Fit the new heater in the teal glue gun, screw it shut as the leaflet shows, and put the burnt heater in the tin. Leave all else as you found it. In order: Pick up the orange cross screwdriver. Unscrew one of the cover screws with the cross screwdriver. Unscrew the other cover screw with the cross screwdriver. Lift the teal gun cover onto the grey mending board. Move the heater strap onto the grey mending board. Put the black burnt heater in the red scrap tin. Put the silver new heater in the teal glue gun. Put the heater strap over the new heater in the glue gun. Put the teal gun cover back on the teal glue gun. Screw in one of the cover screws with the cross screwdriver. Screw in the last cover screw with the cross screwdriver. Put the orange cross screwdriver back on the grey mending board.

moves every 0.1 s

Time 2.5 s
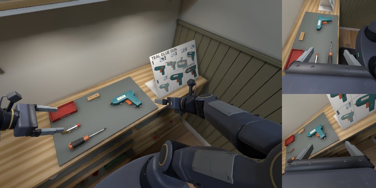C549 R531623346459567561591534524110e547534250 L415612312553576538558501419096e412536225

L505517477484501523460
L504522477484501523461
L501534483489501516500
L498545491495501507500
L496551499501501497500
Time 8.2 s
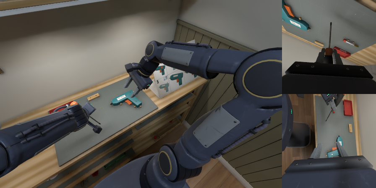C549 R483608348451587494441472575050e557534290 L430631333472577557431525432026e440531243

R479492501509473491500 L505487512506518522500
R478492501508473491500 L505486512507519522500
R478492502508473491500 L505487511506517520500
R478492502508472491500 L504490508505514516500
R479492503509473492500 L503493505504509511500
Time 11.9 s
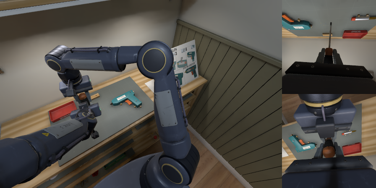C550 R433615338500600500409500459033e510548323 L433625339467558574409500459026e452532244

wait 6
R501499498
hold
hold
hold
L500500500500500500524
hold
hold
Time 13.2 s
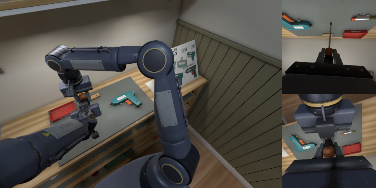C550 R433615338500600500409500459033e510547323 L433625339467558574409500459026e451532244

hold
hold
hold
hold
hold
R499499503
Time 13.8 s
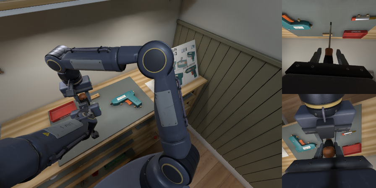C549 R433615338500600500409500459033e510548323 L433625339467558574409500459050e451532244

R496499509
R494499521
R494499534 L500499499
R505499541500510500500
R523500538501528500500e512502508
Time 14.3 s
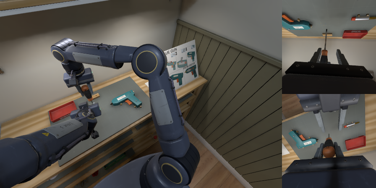C550 R433615353500600499405500468033e506552327 L433625339467558574409500459050e452532244

R536499536501542501500 L502500499500499498514
R541499535501546501500 L503502501500497495500
R541500534500546500500 L504505505501493489500
R541500534500546500500 L506508509501490482500
R540500534500546500500 L507509512501487477500e504504512
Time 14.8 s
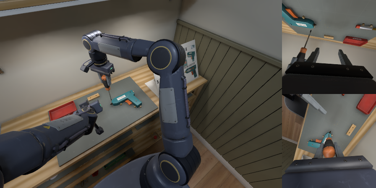C550 R454615371499600500413499549033e518549327 L434628342470564571416518449064e451532246

R540499534500546500500 L508510513501486475500
R541500534500546500500 L509510513501486475500
R540499534500545500500 L509510512500486475500
R539500532500547499500e508504507 L509510512499485475500
R533501528500546499500 L509509512498485476500
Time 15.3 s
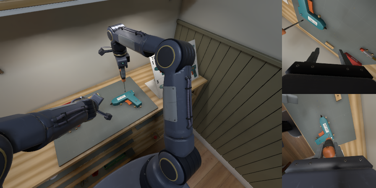C550 R474616389500600500479500598033e524549329 L439633349483574565448549430064e447535254

R526504521500547499500 L509510512497485475500
R513508510500546500500 L509510511496485475500
R505508502501536500500 L509509510494485475500
R500504499501518500500 L509509510493486476500
L509509510492486476500
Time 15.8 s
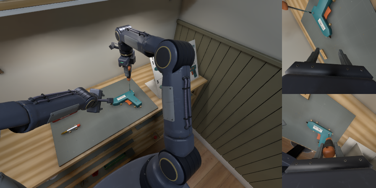C550 R480619394500600500536500593033e523549329 L444639356502584554494554416064e428540263

L510509510491487476500
L510508510490487477500
L509508509489487477500
L510508509489487476500
L510507510489487476500
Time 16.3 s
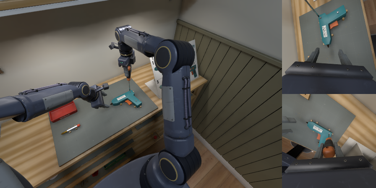C550 R480619394500600500536500593033e523549329 L449643361528587541534531411064e413551272

L510507510489488477500
L509506509489488478500e477529516
L508505507490490481500e481526513
L506503505493493486500
L504501503496496492500
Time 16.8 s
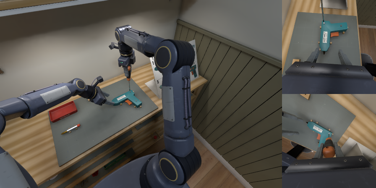C550 R480619394500600500536500593033e523549329 L453646366549581533555501417064e404563278

hold
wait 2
L499500499
hold
L499500498
L499500498
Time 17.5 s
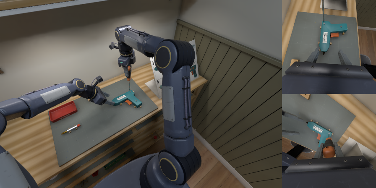C550 R480619394500600500536500593033e523549329 L453646366550580533556500417064e403564279

hold
hold
R501503499
R502506499
R502506499
R501504499
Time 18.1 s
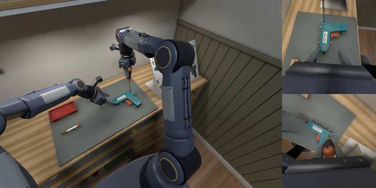C550 R480621394500600500536500593033e524549329 L453647366550580533556500417064e403564279

R500504499
R500504498500496500500
R500504499500475500500
R500504499500453500500
R500504499499441500500
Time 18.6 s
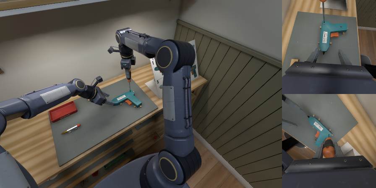C550 R480622394500600500502500600033e525550331 L453647366550580533556500417064e403564279

R501504499500439500500e510508509
R501504499500436500500e511508509
R501503499500436500500e510508509
R501503499500438500500
R501503498500437500500
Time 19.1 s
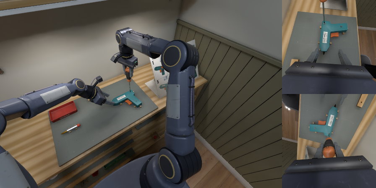C550 R480622394499600500411499546033e530553334 L453646366550580533556500417064e403564279

R501503498500438499500
R501503498500437499500
R501503499500438499500
R501503499499438499500
R501503499500438499500e507510510
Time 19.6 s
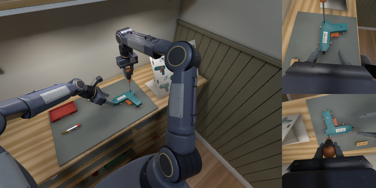C550 R480622394500600500420500440033e533555336 L453646366550580533556500417064e403564279

R501503499500438500500
R502503499500438500500
R501503499500438499500
R501503499500438499500
R501503499500437500500
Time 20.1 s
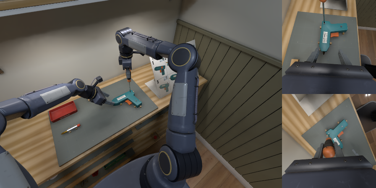C550 R480622394500600500519500402033e537559340 L453647366550580533556500417064e403564279

R502503499500438500500e507511508
R501503499500438500500
R501503499500438500500
R501502499500443500500
R501500499500465500500
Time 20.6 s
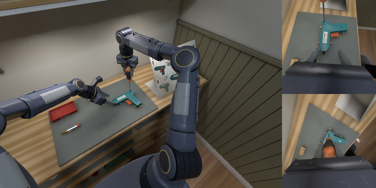C550 R480622394500600500596500471033e539563342 L453646366550580533556500417064e403564279

R501497499500494500500
R500496499500526500500e498499500
R500496498500548499500e495496498
R500498498500558499500e494494496
R500498499500561500500
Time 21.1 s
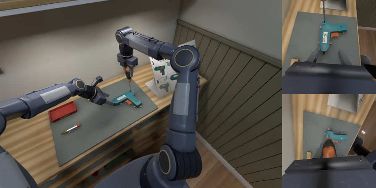C550 R480621394500600500572500431033e538562341 L453647366550580533556500417064e403564279

R500498499500562500500
R500499499500562500500
R500499498500560500500
R500499498500561500500
R500499499500561500500e493497497
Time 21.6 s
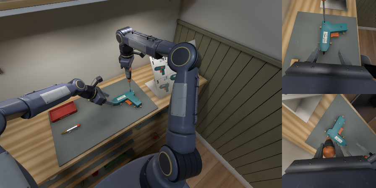C550 R480621394499600500469500405033e535557338 L453647366550580533556500417064e403564279

R499499499500560499500
R500499499500560500500
R500498499500562500500
R500498499500560500500
R500499499500562500500e493496497
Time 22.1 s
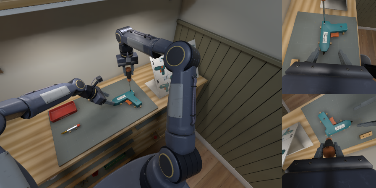C550 R480621394500600500401500484033e531554335 L453646366550580533556500417064e403564279

R500499498500562500500
R500499498500560500500
R500499499500562500500
R500499499500562500500
R500498499500561500500
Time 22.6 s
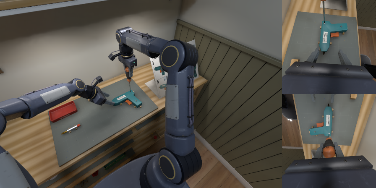C550 R480621394500600500442500581033e527551332 L453647366550580533556500417064e403564279

R500498499500561500500e493498497
R500499499500561500500
R501500499500558500500
R500502498500537500500
R500505498500509499500
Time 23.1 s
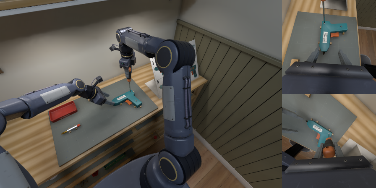C550 R480621394499600500534500594033e524550330 L453647366550580533556500417064e403564279

R500505499500477499500
R500503499500453500500
R501503499500441500500
R501503499500438500500e511507508
R501503499500437500500
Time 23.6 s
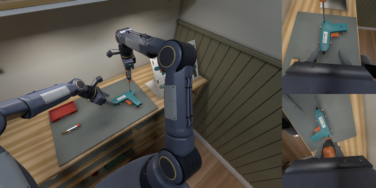C550 R480622394500600500459500591033e527551332 L453647366550580533556500417064e403564279

R501503499499438500500
R501503499500437500500
R501503498500437500500
R501503498500437500500
R501503499500438499500e508509509
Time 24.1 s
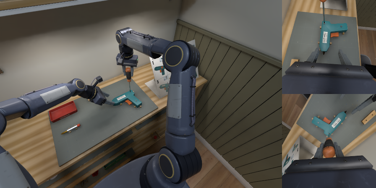C550 R480622394499600500400499505033e531553334 L453646366550580533556500417064e403564279

R501503499500436499500
R501503499500437500500
R501503499500437500500
R501503499500437499500
R501503499500438499500
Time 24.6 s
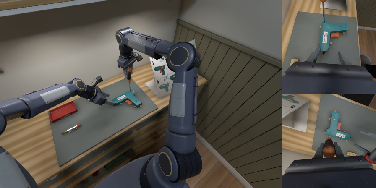C550 R480622394499600500453500412033e535557338 L453647366550580533556500417064e403564279

R501503499500438500500e507511509
R501503499500437500500
R501503499500438500500
R501503499500437500500
R501503499500438500500
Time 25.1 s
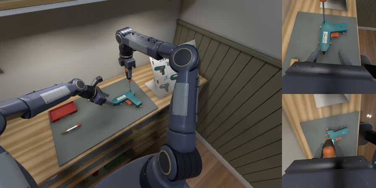C550 R480622394500600500558500419033e538561341 L453646366550580533556500417064e403564279

R501503499500437500500e506512509
R501503499500442500500
R501503499500462500500
R501503499500484500500
hold
